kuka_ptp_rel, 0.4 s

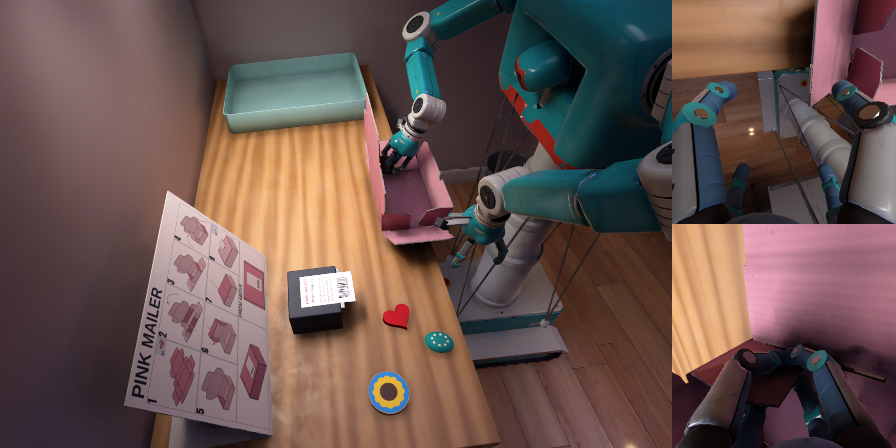R joints 49 37 -83 110 23 -78 -43, 409 -137 23, 47 0 -88, -63 70 -34, 1, tips 0 -6 122, 6 0 123, 0 8 123, -7 0 123. L joints 90 73 -121 132 -105 36 30, 302 250 125, -1 -26 -96, 69 -70 19, 113, tips 0 63 123, 63 0 123, 0 -63 123, -63 0 123. Torso joints 492. Base. Camera 605 751 795, -2 -66 -75, -99 9 -6

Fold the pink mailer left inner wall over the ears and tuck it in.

R: PTP_REL {A1 0.00, A2 0.04, A3 0.00, A4 0.12, A5 -0.03, A6 -0.07, A7 0.04}
R: GRIP(0.0)
L: PTP_REL {A1 -7.66, A2 -4.07, A3 -0.51, A4 -5.46, A5 -7.95, A6 -4.18, A7 4.34}
L: GRIP(113.3)
